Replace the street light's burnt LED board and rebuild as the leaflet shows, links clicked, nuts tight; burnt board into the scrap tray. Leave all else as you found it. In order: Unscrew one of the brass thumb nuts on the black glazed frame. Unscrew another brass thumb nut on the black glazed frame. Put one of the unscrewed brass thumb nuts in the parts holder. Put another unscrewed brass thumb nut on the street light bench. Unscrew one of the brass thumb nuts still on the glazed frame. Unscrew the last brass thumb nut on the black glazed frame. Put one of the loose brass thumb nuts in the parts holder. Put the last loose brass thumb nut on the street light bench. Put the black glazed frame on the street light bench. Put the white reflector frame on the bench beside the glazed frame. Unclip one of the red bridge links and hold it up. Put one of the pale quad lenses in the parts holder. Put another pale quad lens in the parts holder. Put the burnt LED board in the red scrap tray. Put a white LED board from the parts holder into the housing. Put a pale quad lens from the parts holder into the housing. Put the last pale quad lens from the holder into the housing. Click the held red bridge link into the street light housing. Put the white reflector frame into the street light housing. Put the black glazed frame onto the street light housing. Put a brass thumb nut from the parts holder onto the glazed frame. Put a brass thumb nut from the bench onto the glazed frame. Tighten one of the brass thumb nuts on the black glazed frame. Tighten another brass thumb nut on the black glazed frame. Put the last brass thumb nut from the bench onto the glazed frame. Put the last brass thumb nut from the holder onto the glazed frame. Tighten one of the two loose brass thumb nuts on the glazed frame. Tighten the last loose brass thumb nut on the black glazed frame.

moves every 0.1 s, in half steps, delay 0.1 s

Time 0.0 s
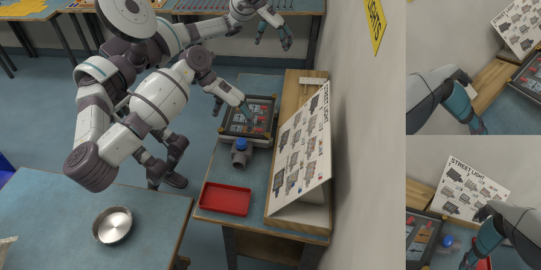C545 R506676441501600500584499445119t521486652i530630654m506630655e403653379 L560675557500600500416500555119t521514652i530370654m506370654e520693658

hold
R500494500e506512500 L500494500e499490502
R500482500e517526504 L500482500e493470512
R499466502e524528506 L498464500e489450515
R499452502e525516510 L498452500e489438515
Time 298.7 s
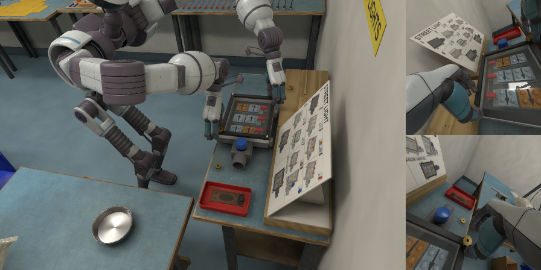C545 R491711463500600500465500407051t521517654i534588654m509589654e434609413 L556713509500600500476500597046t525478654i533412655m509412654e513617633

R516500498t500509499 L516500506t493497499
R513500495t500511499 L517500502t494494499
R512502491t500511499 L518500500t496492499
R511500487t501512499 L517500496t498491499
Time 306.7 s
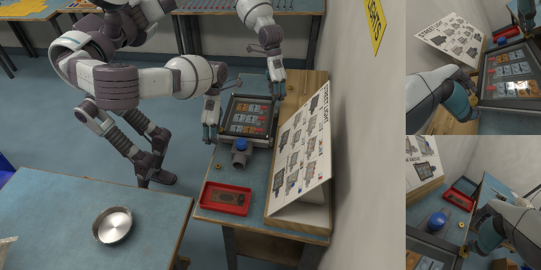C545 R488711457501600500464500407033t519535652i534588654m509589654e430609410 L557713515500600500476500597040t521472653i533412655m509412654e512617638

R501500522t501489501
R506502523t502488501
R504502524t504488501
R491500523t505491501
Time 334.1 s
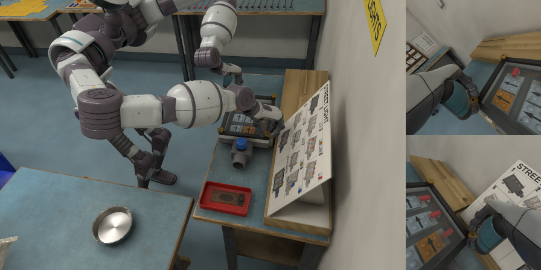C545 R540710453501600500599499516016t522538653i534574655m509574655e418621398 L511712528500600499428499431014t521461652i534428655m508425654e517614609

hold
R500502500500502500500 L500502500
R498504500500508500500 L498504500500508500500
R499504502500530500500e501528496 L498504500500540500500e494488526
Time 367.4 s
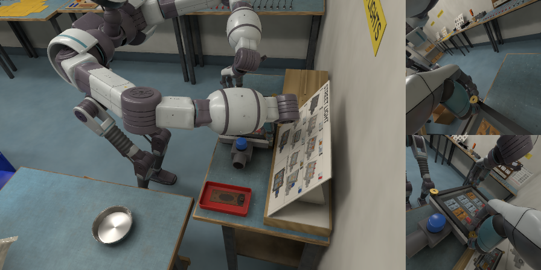C545 R540711454500600500493500600015t520539653i534574654m508573654e440633412 L511714528500600499563500422019t522464653i534424654m508424655e520628609

Lt500502500i500498500m501497500
Lt500505500i500493500m500493500
Lt500505500
Lt500503500i499495500m500496500
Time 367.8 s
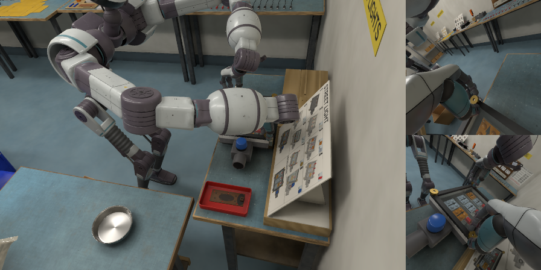C545 R540711454500600500493500600015t520539653i534574654m508573654e440633412 L511714528500600499563500422022t522465653i534423654m508422655e520628609

Lt500499500
hold
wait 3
L500500502
hold
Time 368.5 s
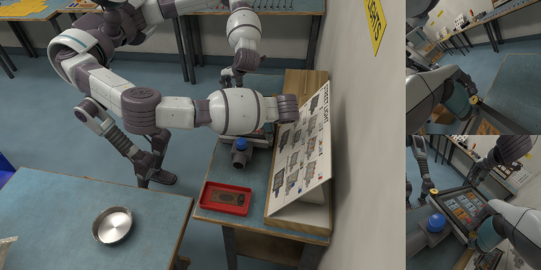C545 R540711454500600500493500600015t520539653i534574654m508573654e440633412 L511714528500600500563500422030t522468653i533417654m508417655e520628609

hold
hold
L498498500500454500500m501499500e498504523
Re500494500 L498498500500406500500e493508553
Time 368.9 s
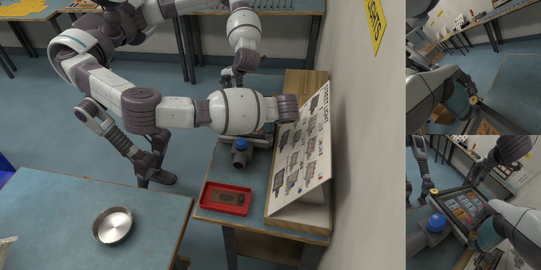C545 R540711454500600500493500600015t520539653i534574654m508573654e440633412 L511714528500600500563500422030t522468653i533417654m508417655e520628609

R498500499500500500500t504521494i498491497m500488495 L500498502500384500500
L500498502498384500500e481510597
R498500499 L500498502499384502500e475506605
L500498500499384502500e466500613
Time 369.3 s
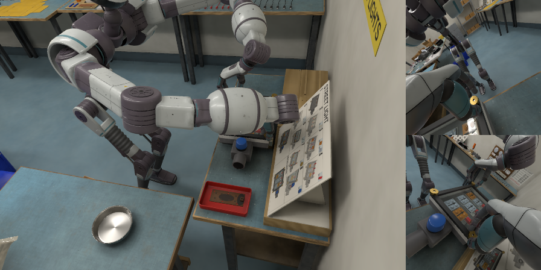C545 R540711454500600500493500600015t521539653i534574654m509573654e440633412 L511714528501600501597499475031t522468653i533417654m509416655e518630623

L500498502496384501500
L500496502496384499500e452490615
L500498502496394499500m499503499
L505498497496404499500m498507498e457472577
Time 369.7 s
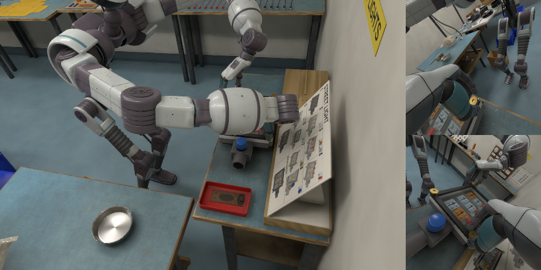C545 R540711454501600500493500600015t521539653i534574654m509573654e440633412 L510713528500600502584499554033t522468653i533416654m511412656e511629645

L511500493496414499500m497510497
L517500494495426497500m495512496e471464540
L523500494497432495500m493514496e476458529
L527500493496436493500m491515495e481454515
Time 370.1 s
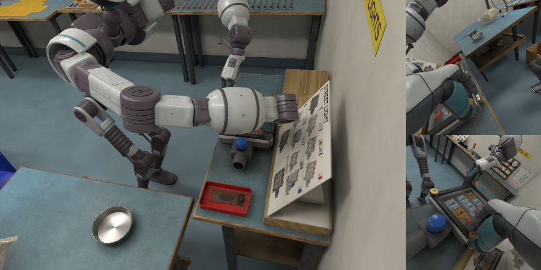C545 R540711454501600500493500600015t521538653i534574654m509573654e440633413 L507713529498600502536499593035t522468653i533416654m516408656e504623657

L532500494496438493500m490517495e484470512
R500502498 L538500495498438492500m489518494e488500519
L543500498500434492500m489518494e492536525
L548500502500428492500m489517494e493564531
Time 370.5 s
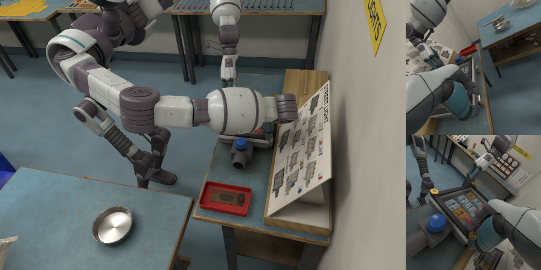C545 R540711454501600500493500600015t520538653i533573654m509574655e440633413 L504713528496600501495499600032t522468653i533417654m516412655e501618659

L511504503499430496500m498503499e500560516
Rt501521493i498489496m499489495 L500496502499426494500m499498501
L498498499501422496500m500494503
L500500498501418496500m501494503e532512453
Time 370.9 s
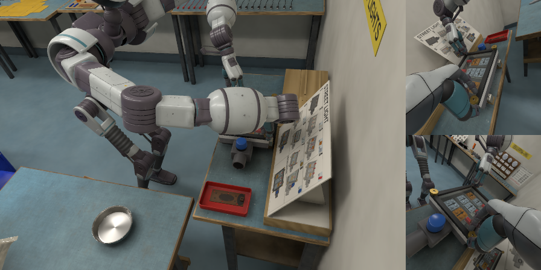C545 R540711454500600500493500600015t522539653i534574654m509573654e440632412 L510713528498600500454499589025t522467653i533417654m505426650e502629662

L500502498501410498500m503494502
L500498498501402498500m503495501e552506403
L500498498501400498500m503496501
L500500498503402497500e551490374
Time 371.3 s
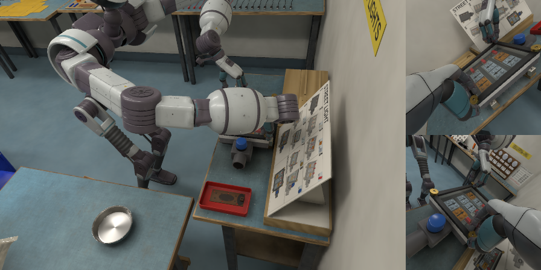C545 R540711454500600500493500600015t522539653i534574654m508573654e440633412 L510713528498600498407499537029t522467653i533417654m507418654e509631649

L500500498505424497500
L500498498505462497500e519484437
Rt500521493 L500498500
hold
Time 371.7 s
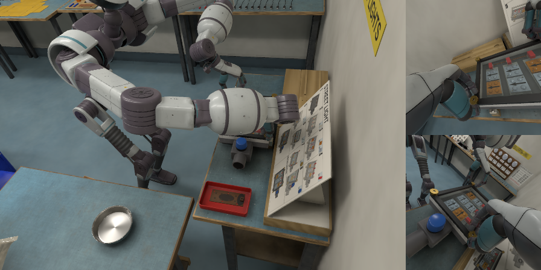C545 R540711453500600500493500600014t522539653i534574654m508574654e440633412 L510713527500600498401499486030t522467653i533417654m509416655e516630631

hold
Lt500496500i500502500m500504500
Lt500495500i500504500m500505500
Lt500495500m500505500
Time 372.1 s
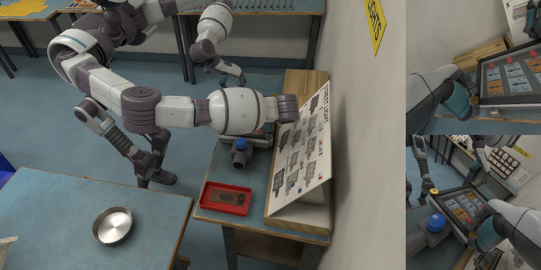C545 R540711453500600500493500600014t521539653i534574654m508574654e440633412 L510713528500600499401500485030t522467653i533417654m509416655e516629630

L500500500500502500500t500496500i500504500m500505500
Lt500501500i500504500m500505500
Li500504500m500505500
L500502500500502500500i500504500m500500499
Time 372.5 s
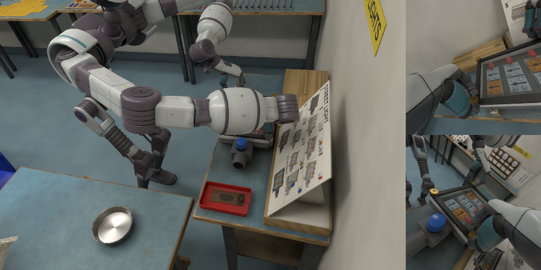C545 R540711453500600500493500600014t521539653i534574654m508574654e440633412 L510713528500600500401500486021t522463654i533422654m509423655e516629631

Li500504500
Lt500498500i500499500m500502499
Lt500490498i499503499m500506499
L498500500500502500500t501485496i499505498m499509498
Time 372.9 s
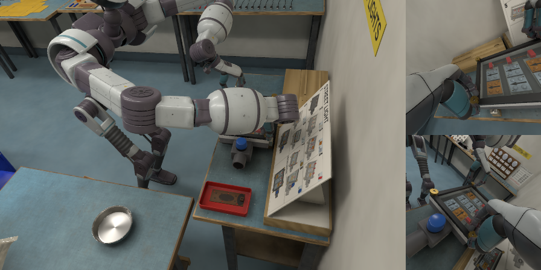C545 R540711453500600500493500600014t521539653i534574654m508574654e440633412 L510713528500600500401500487020t522464653i534424655m509423654e516630631

L498500500500510500500t501488497m499507498
L500500500500544502500t501487497i499507498m499508497
L500500500500582502500t500485495i499508497m500509496e464494596
Rt499520493m500490496 L499500502498602500500t501483495i499508497m500510496e449492620
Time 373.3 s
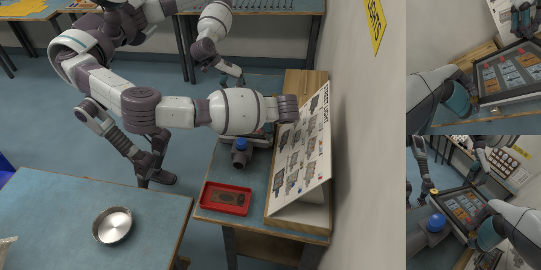C545 R540711453500600500493500600014t521539653i534574654m508574654e440633412 L510713528499600501400499509017t522462653i533425654m508425655e515630635

L498498500496606501500t501479493i499509497m500511495
L500498500496598501500t501479493i498510497m499512495e446498596
L498498500496588501500
Re500496502 L498498500496578501500e468484547
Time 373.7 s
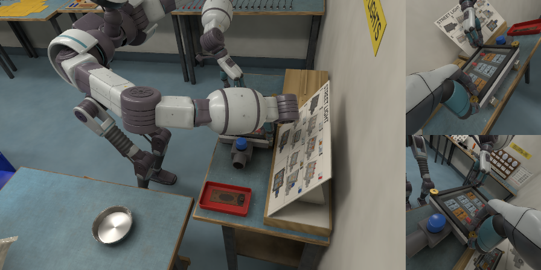C545 R540711454500600500493500600015t520539653i534573654m509574655e440633412 L510713528500600501426499567016t522461653i534425654m509425654e505628656

L500500500497572503500
L500500500499564502500e490468509
L500498500499540502500e496470499
L500498498499516502500
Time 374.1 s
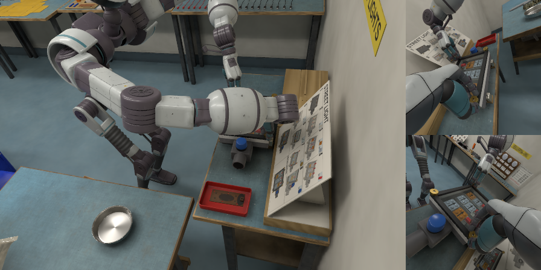C545 R540711454500600500493500600015t520539653i534573654m509574655e440632412 L510713528501600500473500596016t522461653i533425654m508425654e501624662

Lt501481494i499509497
Lt501486496i499506498m500509496
L500498500500502500500
L498500500500518500500
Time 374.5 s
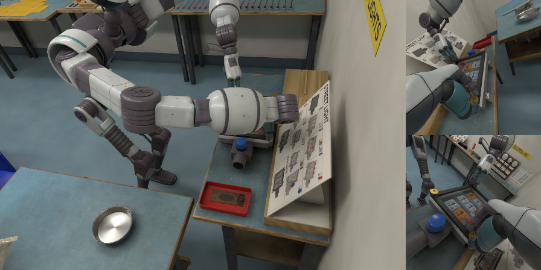C545 R540711454500600500493500600015t520539653i534574654m509574655e440633412 L510713528500600500477500597016t522462653i534425654m508425654e501622662

L500498500500538500500
L500498500500552500500e507522494
L500500500500556502500t501484495i499508497m500511495e510554500
L500500500500558502500t501480494i498509497m500512495
